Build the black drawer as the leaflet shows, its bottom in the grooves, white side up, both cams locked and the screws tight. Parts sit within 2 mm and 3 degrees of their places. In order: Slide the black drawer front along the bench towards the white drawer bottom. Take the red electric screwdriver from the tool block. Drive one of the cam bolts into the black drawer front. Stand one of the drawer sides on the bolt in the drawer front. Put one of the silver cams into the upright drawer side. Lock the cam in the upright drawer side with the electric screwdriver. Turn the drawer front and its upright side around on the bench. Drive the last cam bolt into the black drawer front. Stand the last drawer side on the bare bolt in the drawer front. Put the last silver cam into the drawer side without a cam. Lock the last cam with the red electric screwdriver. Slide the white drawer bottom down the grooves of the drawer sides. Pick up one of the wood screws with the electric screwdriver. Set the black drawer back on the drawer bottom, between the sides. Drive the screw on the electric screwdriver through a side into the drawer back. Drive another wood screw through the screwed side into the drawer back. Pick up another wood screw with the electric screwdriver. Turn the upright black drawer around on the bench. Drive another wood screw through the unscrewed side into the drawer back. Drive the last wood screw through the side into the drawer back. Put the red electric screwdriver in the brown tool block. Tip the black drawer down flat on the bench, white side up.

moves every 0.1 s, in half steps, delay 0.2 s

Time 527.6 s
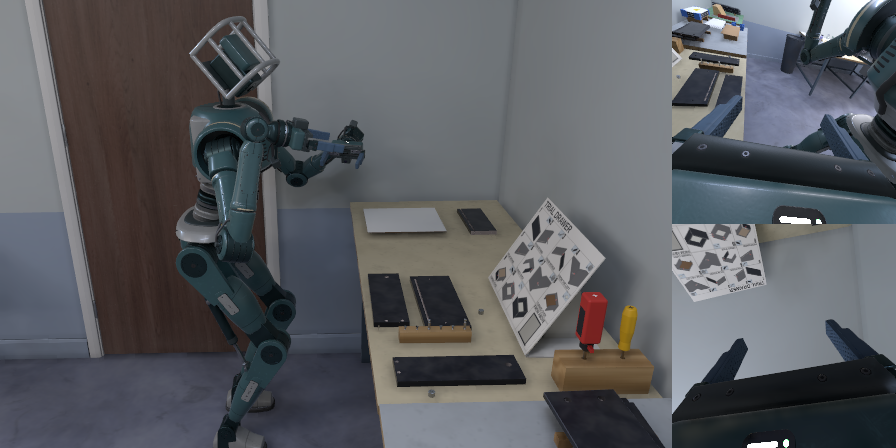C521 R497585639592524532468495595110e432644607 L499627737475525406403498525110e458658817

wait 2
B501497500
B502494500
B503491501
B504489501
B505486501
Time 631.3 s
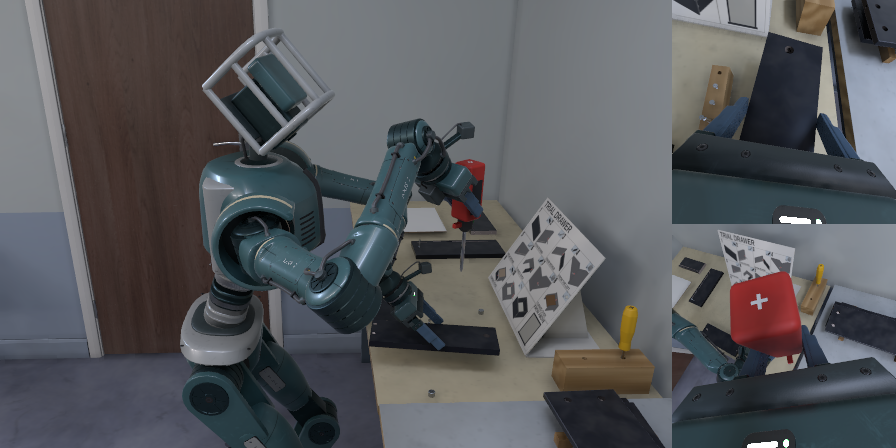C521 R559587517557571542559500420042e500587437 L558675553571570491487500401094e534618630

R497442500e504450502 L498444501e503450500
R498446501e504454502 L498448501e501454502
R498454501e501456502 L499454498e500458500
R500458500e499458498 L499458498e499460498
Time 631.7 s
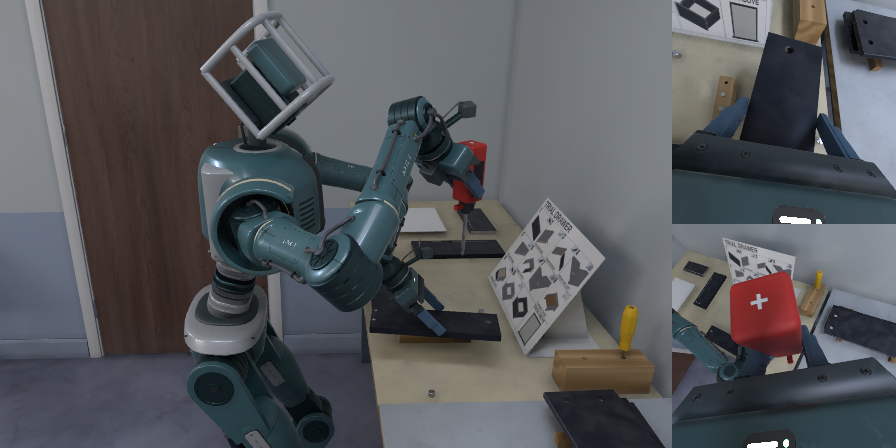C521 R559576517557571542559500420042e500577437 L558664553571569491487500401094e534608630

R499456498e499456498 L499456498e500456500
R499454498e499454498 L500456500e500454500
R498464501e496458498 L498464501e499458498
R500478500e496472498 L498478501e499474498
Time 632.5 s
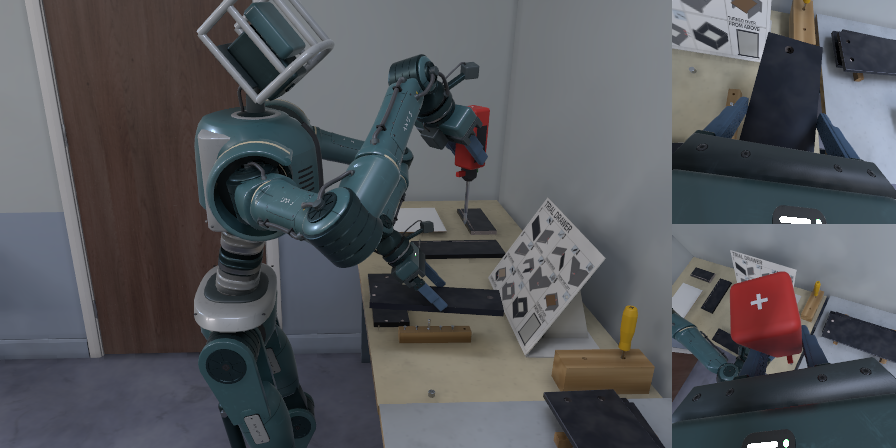C521 R559563517557571542559500420042e499564437 L558651553571570491487500401094e534595630

L508492501489490505500
L514486502479480512500
L518482505476476515500
L518482505476476515500
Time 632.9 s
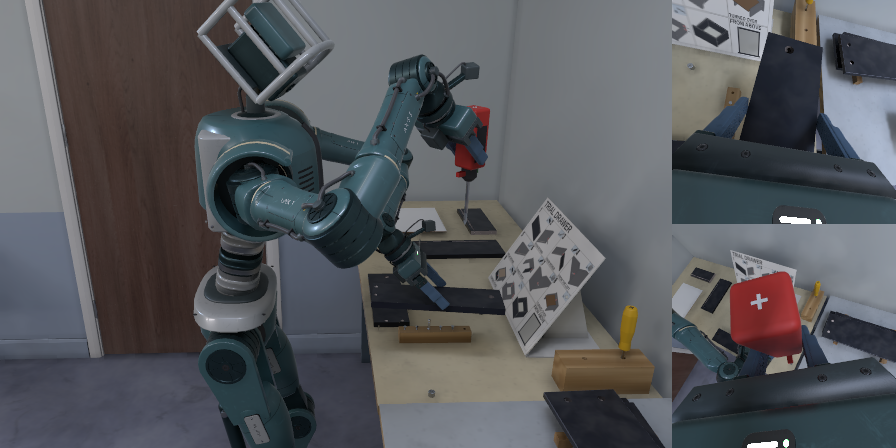C521 R559563517557571542559500420042e499564437 L560650553569572491495492400094e533596631

L519484506476474515500
L519486509476474515500
L521486512476474515500
R498498501 L520486515476474515500
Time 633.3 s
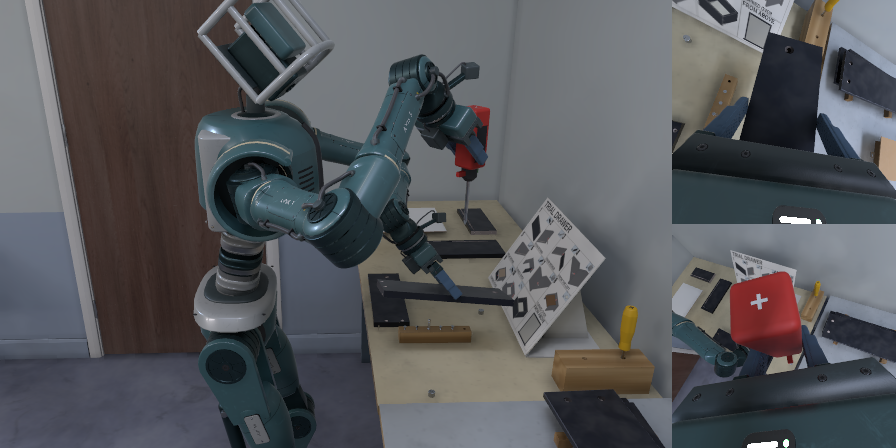C521 R559563517557571542559500420042e499564437 L564647555562577490515475404094e532598636

L521488519477474516500e493500525
L522490521479474515500
L525490524478474513500
L522492528478474513500
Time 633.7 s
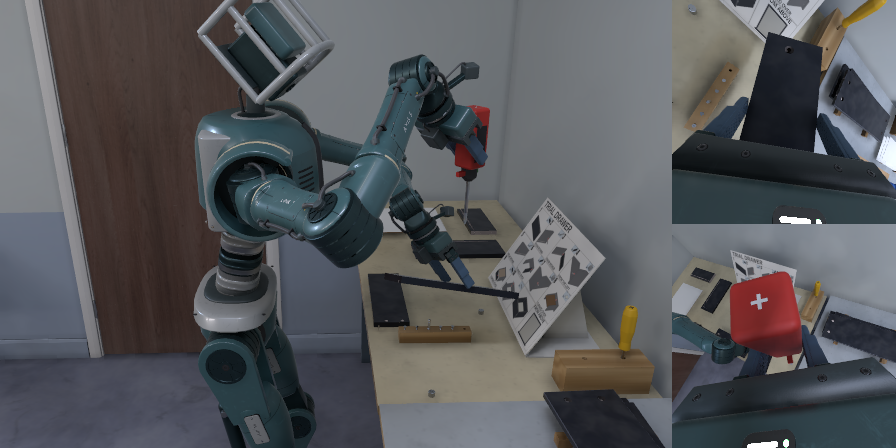C521 R559563517557571542559500420042e500564437 L568645558555582487536462415094e530599641

L525494532478472513500
L524496534478472513500
L524496537479472512500
L523496540479472512500
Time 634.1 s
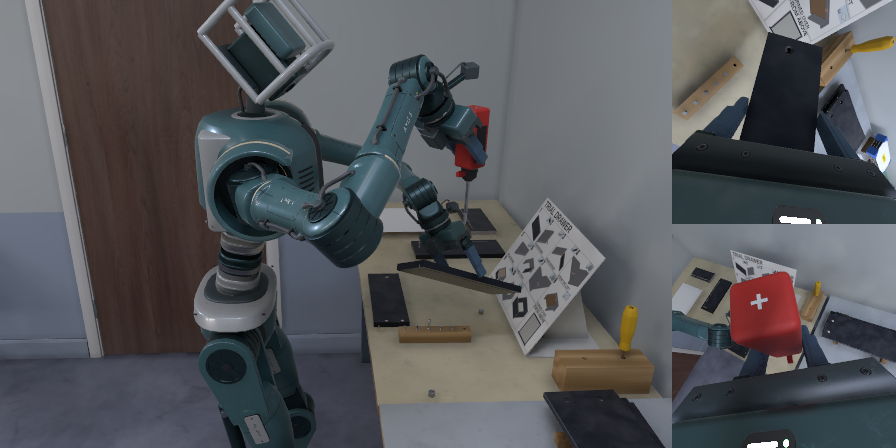C521 R559563517557571542560500420042e500564437 L574644565550585483556454431094e527601647

L524498544479472512500
L522500545479472512500
L522502548479470512500
L522502553481470511500e478500535
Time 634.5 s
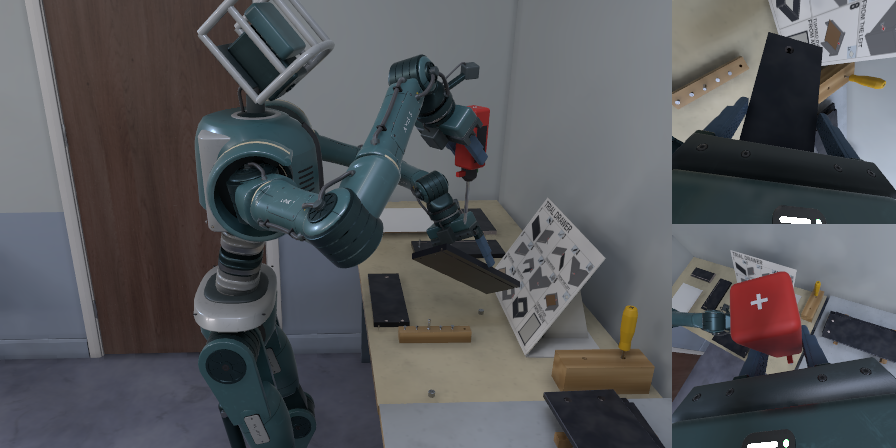C521 R559563517557571542560500420042e500564437 L579644574545587480573451452094e523603654

L522504558481470511500e478498535
L520502559480470509500
L517506562480470509500
L517506566481468508500
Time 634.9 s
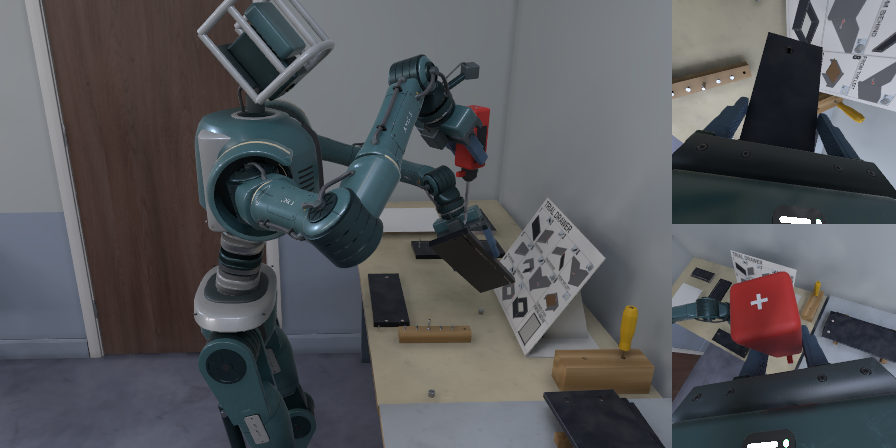C521 R559563517557571542559500420042e499564437 L583645586543587477585452477094e518603662

L517506569483468510500
L515506573483468510500
L513508577481468508500
L511508578483468507500
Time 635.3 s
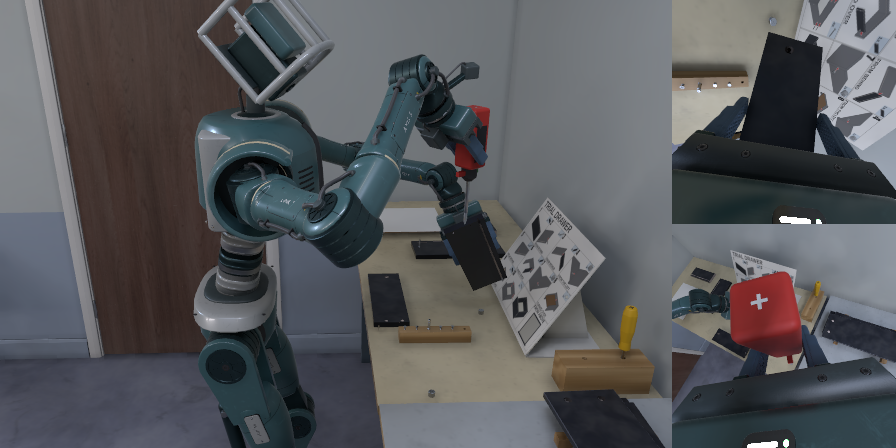C521 R559563517557571542560500420042e500564437 L587647600542587474590457504094e511604669

L509508582483468507500
L506506581482468505500e462490537
L503508588482466505500e458488537
L500506590483466504500e458488534
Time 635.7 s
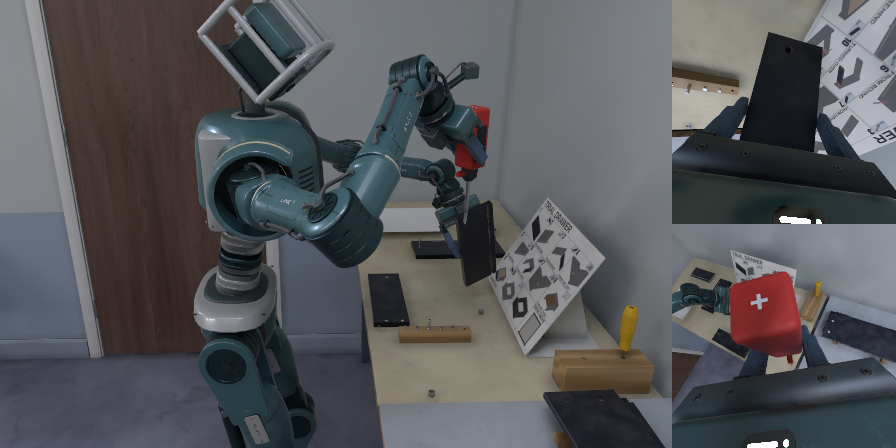C521 R559563517557571542559500420042e500564437 L589649617544586473588465531094e503604676

L497506593485466503500e454490532
L496506596485466503500e458486530
L494506599485466503500
L492502599484466502500
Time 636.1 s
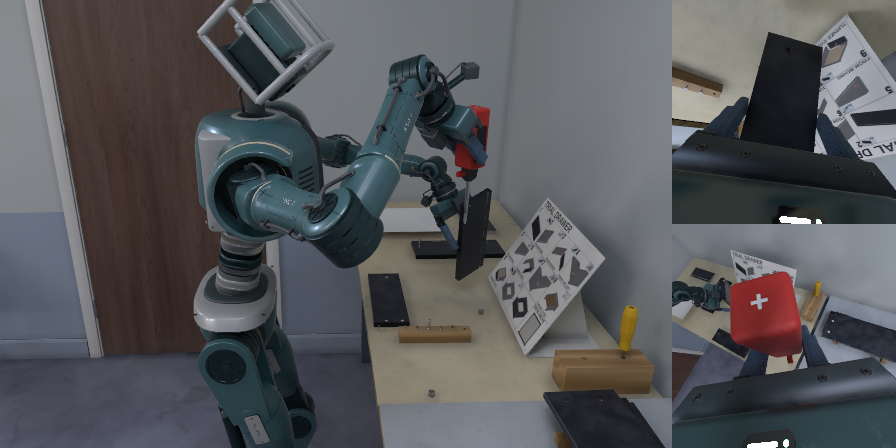C521 R559563517557571542560500420042e500564437 L589651637548584474578473556094e494601683

L485500601486464500500
L483498605486464500500
L482498606487466499500
L480494607488466496500
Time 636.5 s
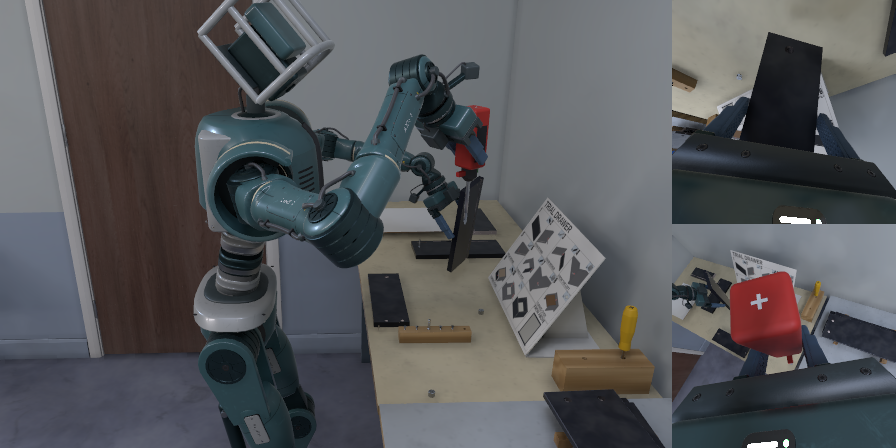C521 R559563517557571542560500420042e500564437 L586652659553582478561482577094e484597689

L474492609488464496500
L471488608488464496500
L470484610489466495500
L467480609490466493500
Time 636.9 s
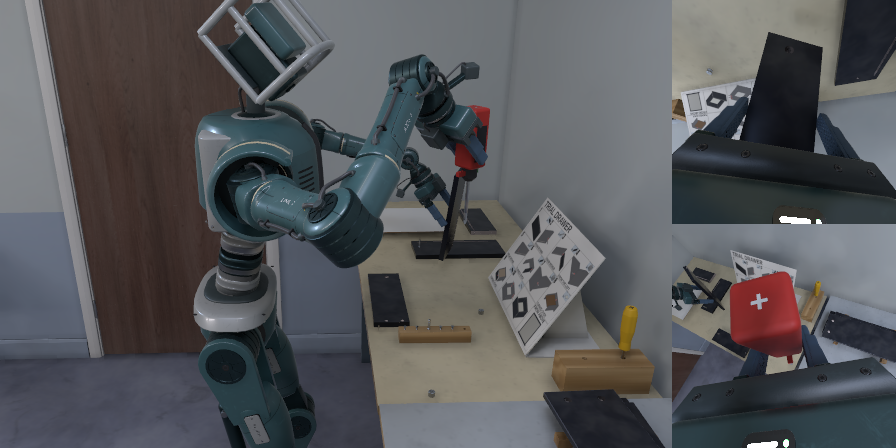C521 R559563517557571542560500420042e500564437 L581651682560579485538489592094e474591693

L466476607490466493500
L463472607489466491500
L462472603490468490500
L464478594493470490500
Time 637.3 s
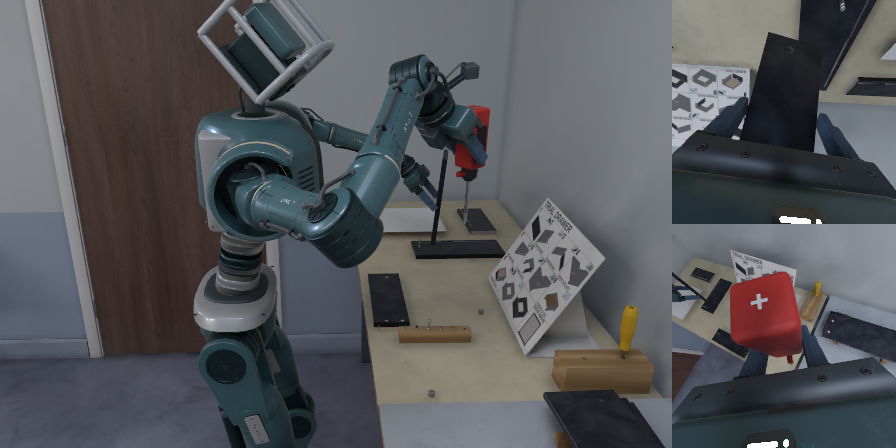C521 R559563517557571542559500420042e500564437 L574646705567574494514496599094e466582696

L473502566495480493500
L487526534498490497500
L495526513
L498512504500498500500
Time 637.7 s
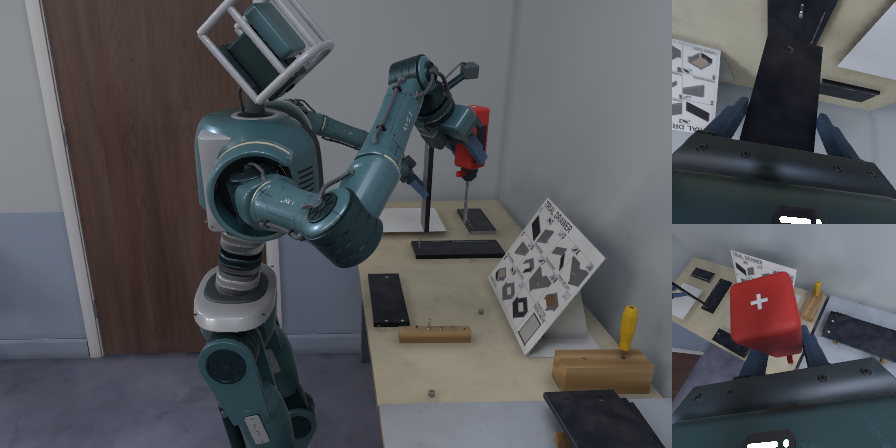C521 R559563517557571542559500420042e500564437 L568647719571571501498500600094e463579696

hold
L499498498
hold
hold
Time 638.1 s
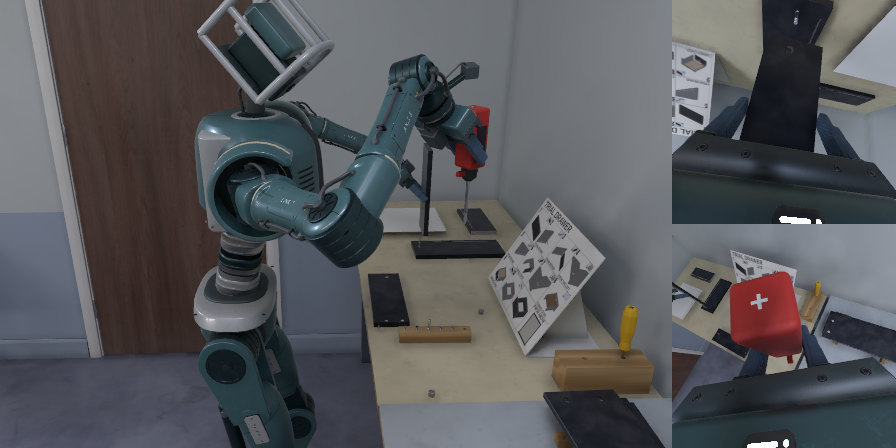C521 R559563517557571542559500420042e500564437 L568648720571571502497500600094e464580696

L494508499499500498500
L490520500
L487526502
L487526502
L491522501
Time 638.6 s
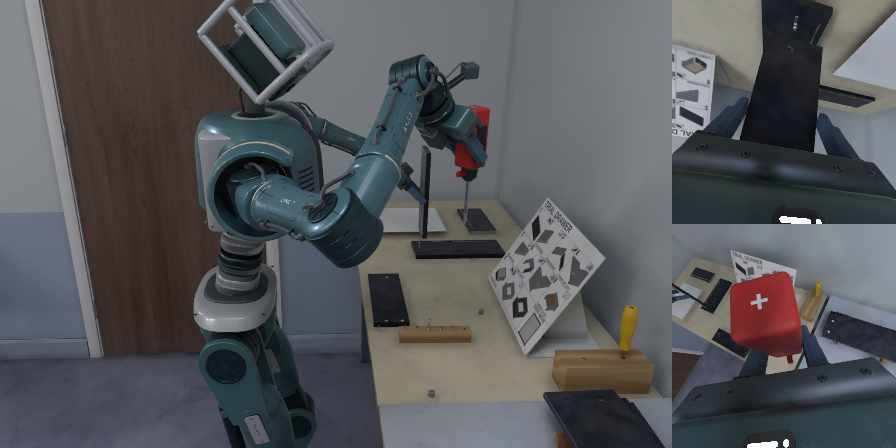C521 R559563517557571542560500420042e500564437 L567652720571570501497501600094e464580696

L494518502
L496514501
L497514500
hold
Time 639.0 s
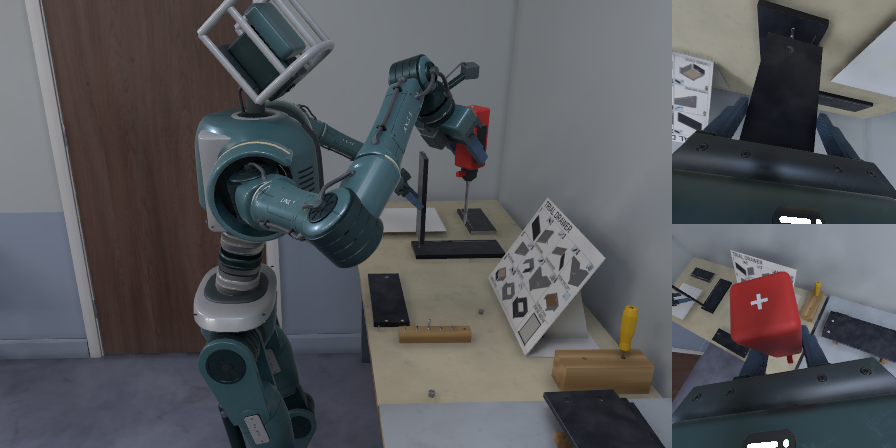C521 R559563517557571542559500420042e500564437 L565656720571570502497500600094e464582696

hold
hold
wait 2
L500498497
hold
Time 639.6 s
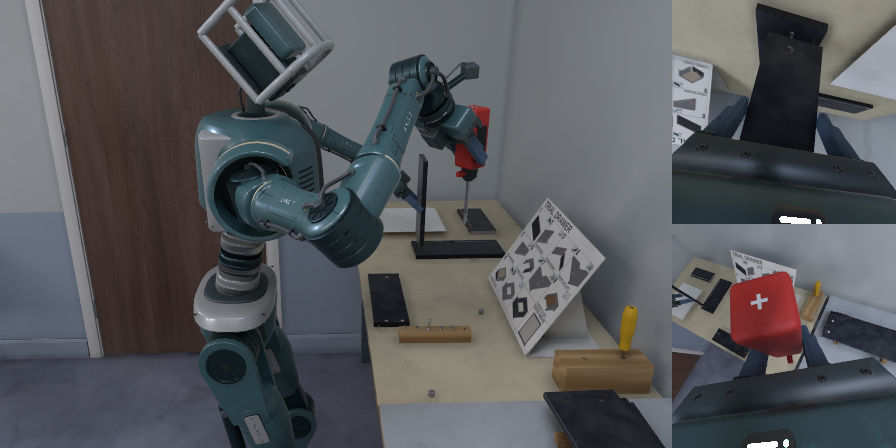C521 R559563517557571542559500420042e500564437 L565658720571570502497500600094e464582696

hold
hold
L500506500
L500514500
L500518500
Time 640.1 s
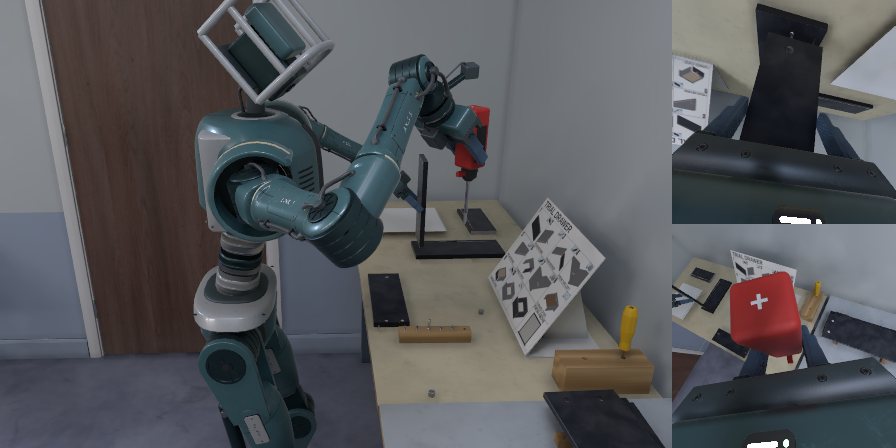C521 R559563517557571542559500420042e500564437 L565658720571570502497500600094e464583696

L500518500
L499518498
L499516498
L500510500
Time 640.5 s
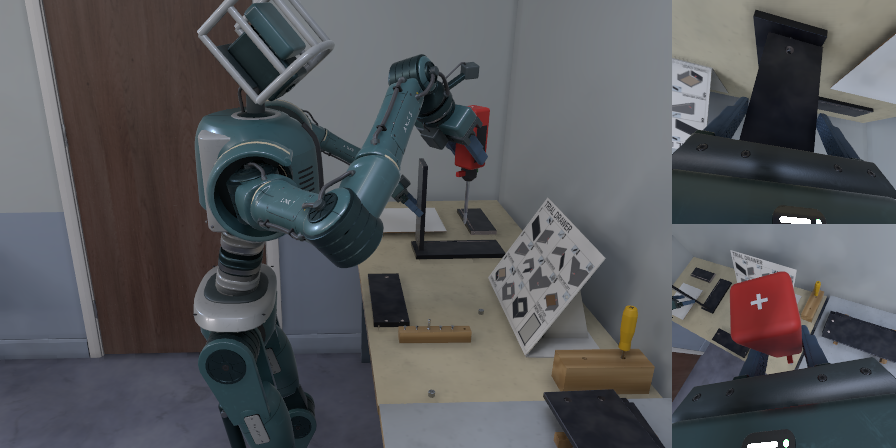C521 R559563517557571542559500420042e500564437 L565662720571570502497500600094e465585695

hold
hold
L499508498503500500515
hold
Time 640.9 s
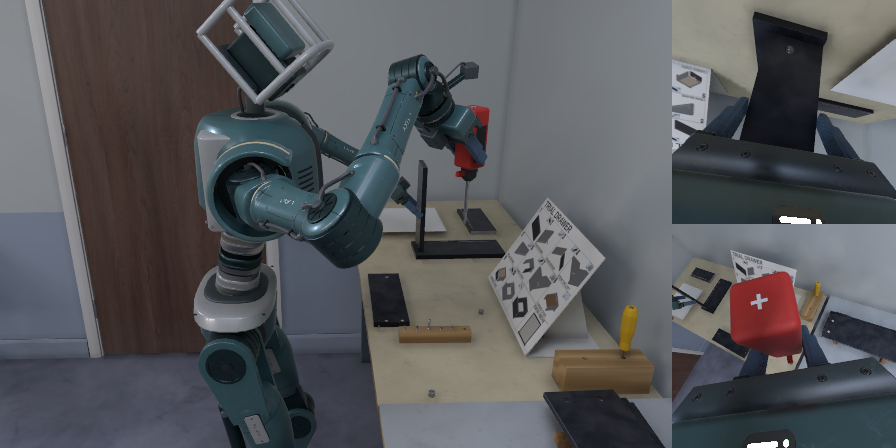C521 R559563517557571542560500420042e500564437 L565663720571570501497501600094e465586695

hold
hold
hold
hold
hold
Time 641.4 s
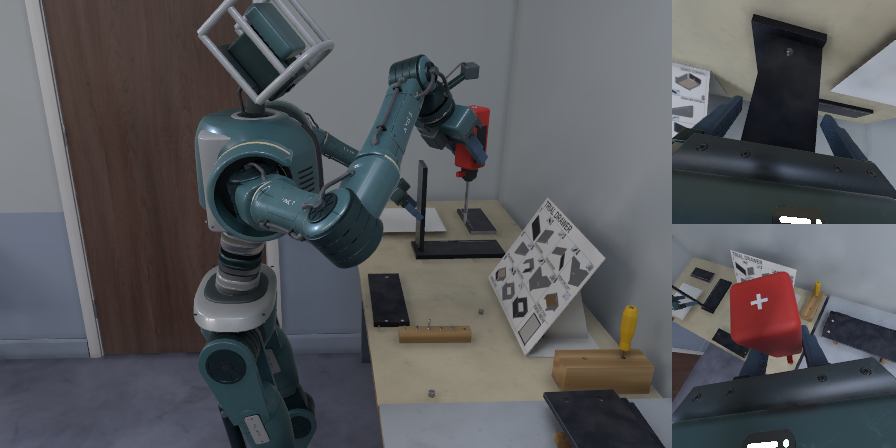C521 R559563517557571542559500420042e500564437 L565664720571570502497500600109e465586695

hold
L501500502
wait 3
L480480499
L460456499
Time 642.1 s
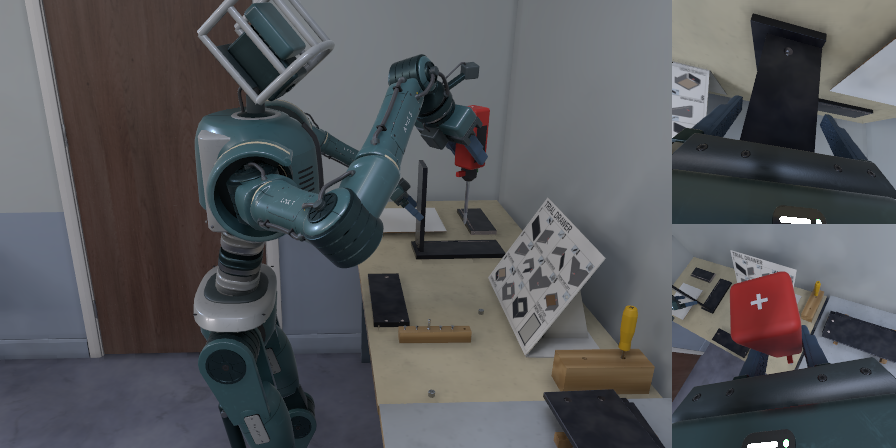C521 R559563517557571542559500420042e500564437 L565664720571570502497500600109e466587695

L451438500500500500500
L455434495
L469432490504508502500
L483434483507516503460
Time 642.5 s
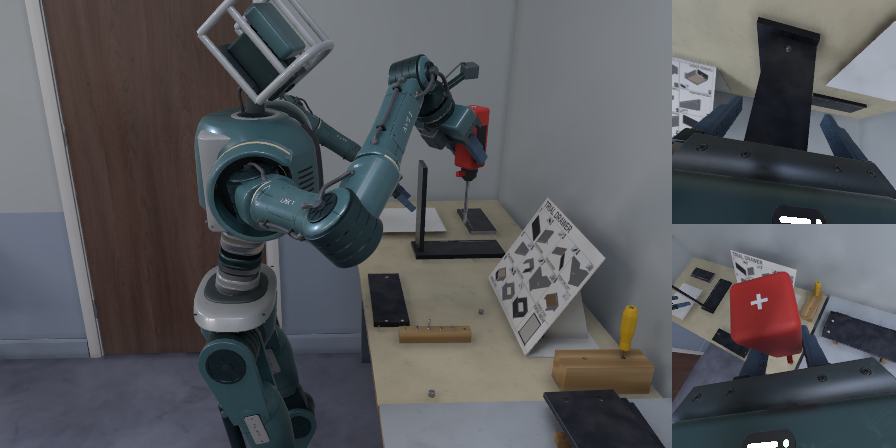C521 R559563517557571542559500420042e500564437 L556652720571570502497500600109e459570696

L490464473512524504460
L490496465516530506460
L492514461518534505460
L496516459518534505460
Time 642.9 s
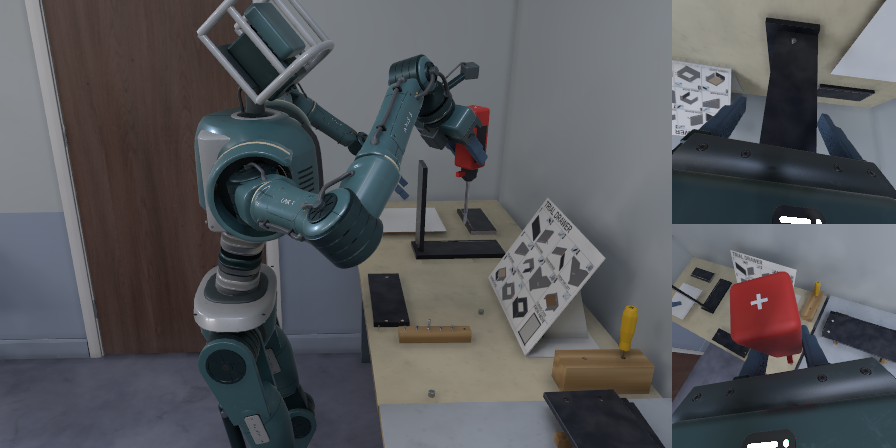C521 R559563517557571542559500420042e500564437 L553644714569572497513491599091e457562695

L500518456517534503460
L503518456517534503460
L508518455518534502468
L508516455518534502500e507518503
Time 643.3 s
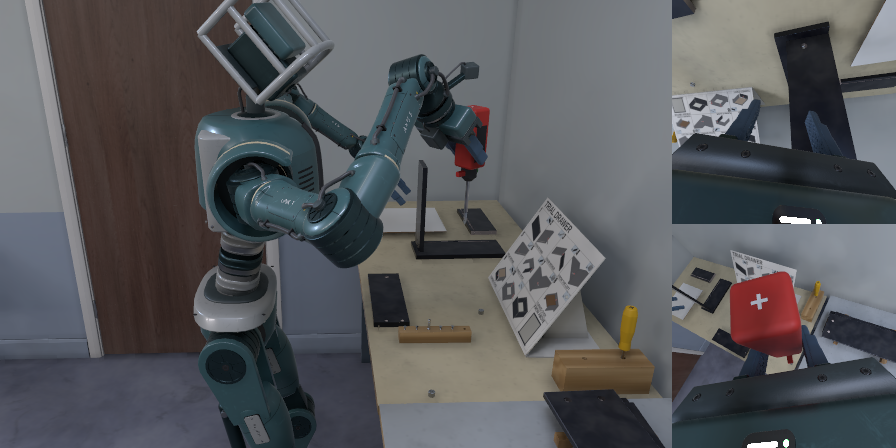C521 R559563517557571542559500420042e500564437 L553648705566574490537479590055e457563695

L511516453517534500500e502524503
L513516452517534500500e510526503
L514516451516534498500
L514518454516534498500
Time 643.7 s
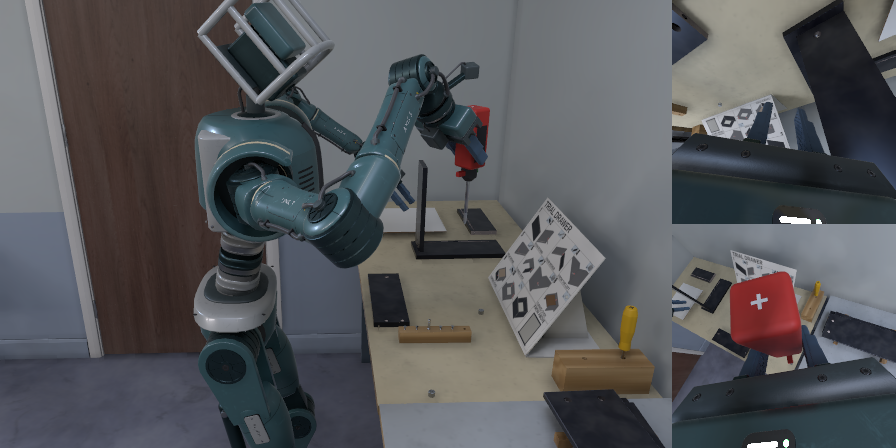C521 R559563517557571542559500420042e500564437 L555651695562577484558468575032e459568696

L518516453516534498500
L518516453518534497500
L518514453518534497500
L518514453517534496500
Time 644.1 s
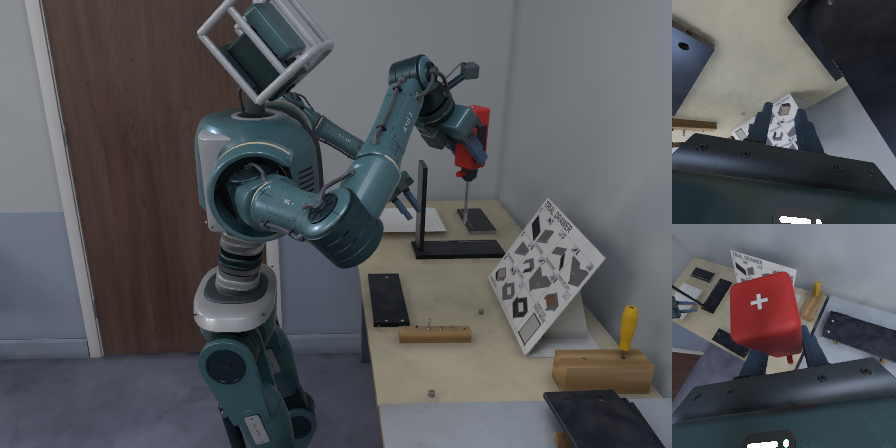C521 R559563517557571542559500420042e500564437 L559655685558578478574459553032e461574696

L520514452517534496500
L521514453517534496500
L524514454518534495500
L522514455517532493500
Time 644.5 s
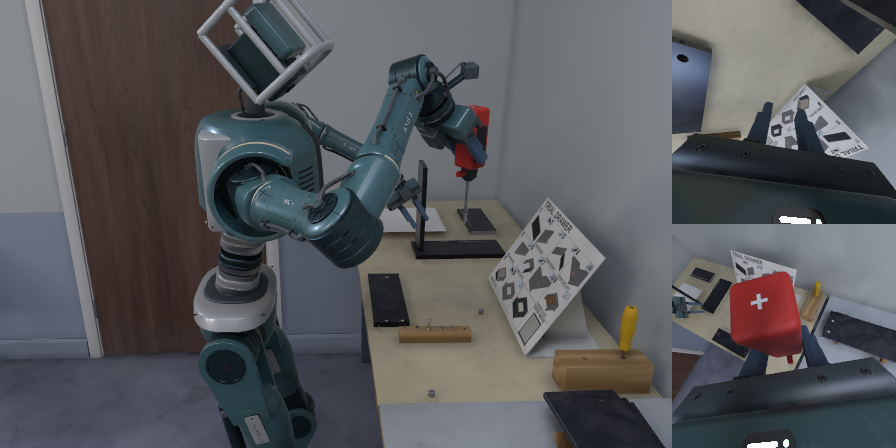C521 R559563517557571542559500420042e500564437 L563658675555580474583452527032e464583696

L522514455517532493500
L522514455517532493500
L522514455517532493500
L522514455519534492500
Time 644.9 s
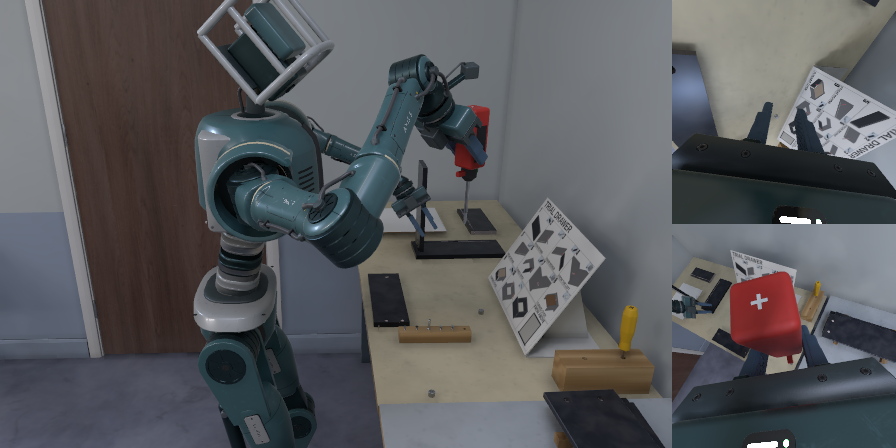C521 R559563517557571542559500420042e500564437 L568661666552580472584446500032e469592694

L523512457519534492500
L524512458519532492500
L524512458517532490500
L523512459517532490500
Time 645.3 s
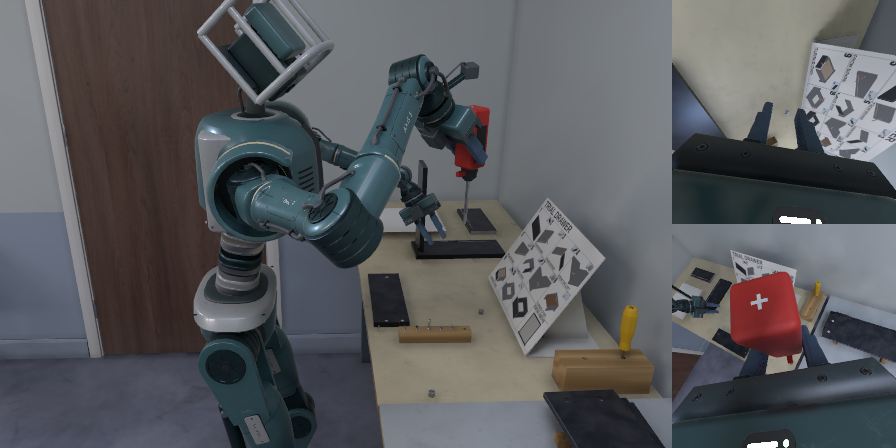C521 R559563517557571542559500420042e500564437 L573664656550582470577443472032e475600691

L523514459517532490500
L523512459517530490500
L523512459519530489500
L522514462519532489500
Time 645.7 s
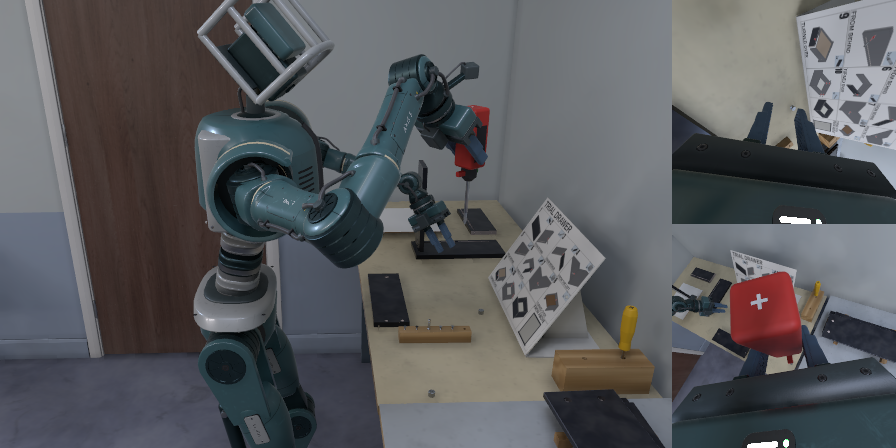C521 R559563517557571542559500420042e500564437 L578666647549582469563443448032e481606687

L522512462519532489500e529512482
L521512463519530489500
L521512463518530487500
L521512463518530487500
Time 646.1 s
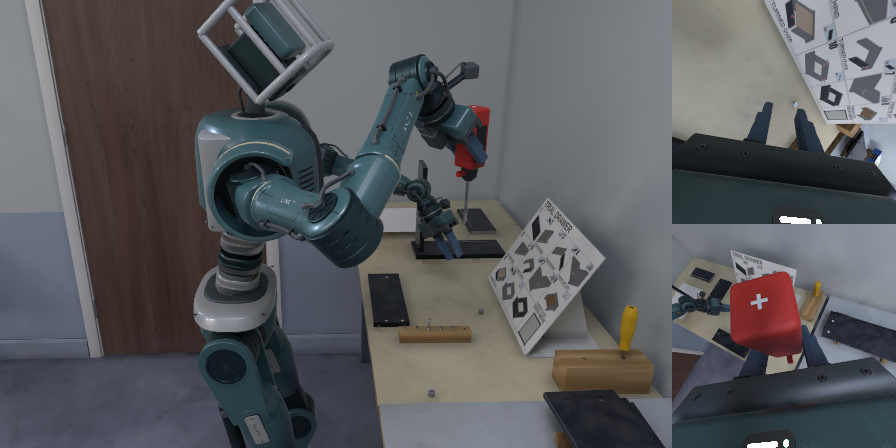C521 R559563517557571542559500420042e500564437 L583669639548582470544448427032e487609683

L521512463520530486500
L520512466521530488500
L520512466521530488500
L520510466520528486500
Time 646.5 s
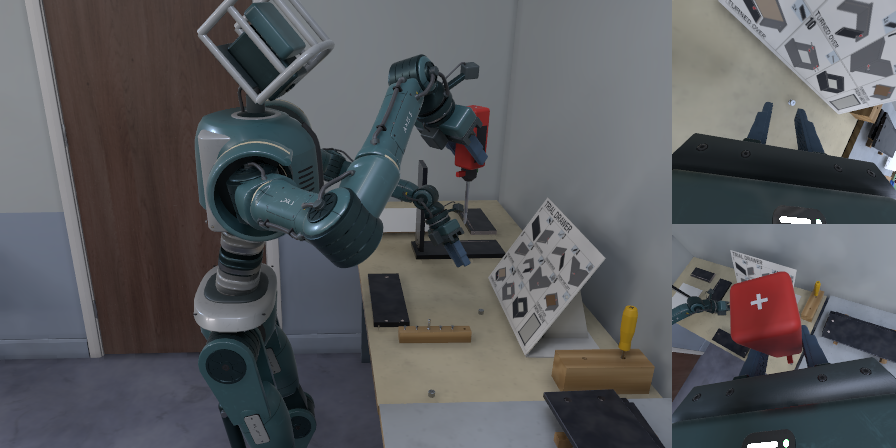C521 R559563517557571542559500420042e500564437 L587672631549582471521457412032e493612678

L517512466520528486500
L517512466520530486500
L519512467520528486500
L515514470520528486500
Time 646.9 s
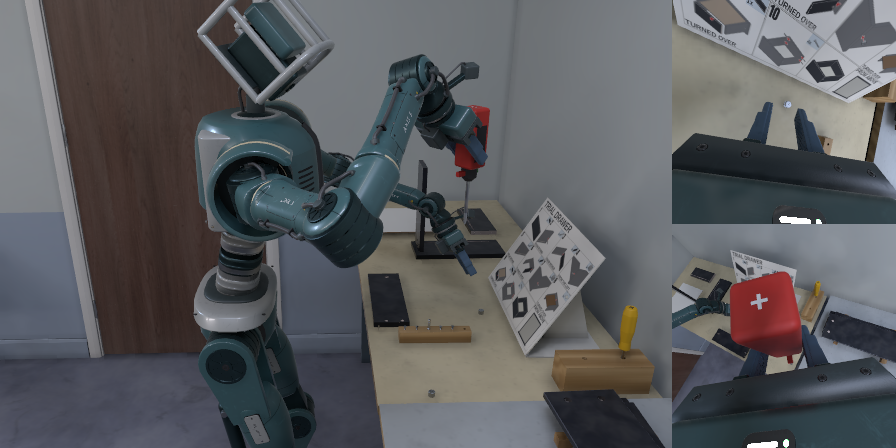C521 R559563517557571542559500420042e500564437 L592674624551581472497470405032e497615674

L514512468521528485500
L515512470521528485500
L515514470521528485500
L512520469520526486500
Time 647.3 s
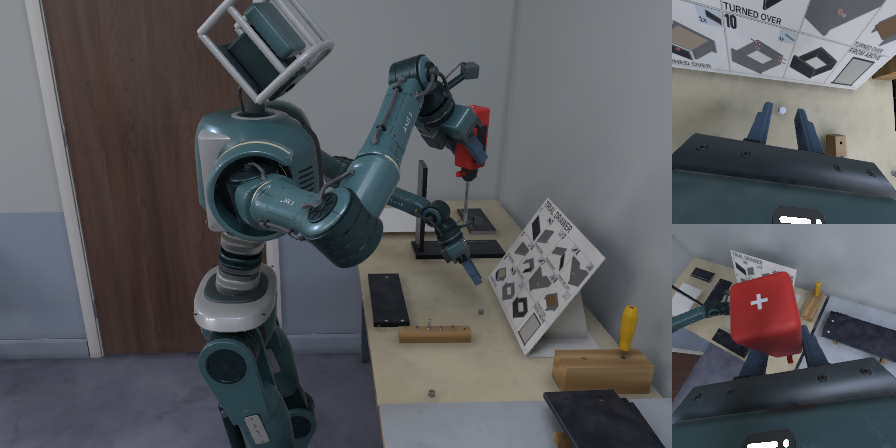C521 R559563517557571542559500420042e500564437 L595677617554580474475486404032e501616669

L509532479515518490500
L505540487508512494500
L502530496
L499514498502502499500
